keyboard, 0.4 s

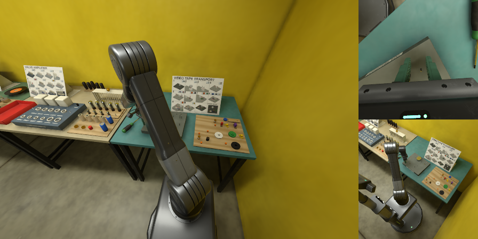R -229 603 582, -1 100 0, -79 -1 61, 31. Base. Head 8 43. Camera 1527, 0 69 72, 100 0 0

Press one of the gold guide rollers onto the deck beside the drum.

> d95 r6 s16 e6
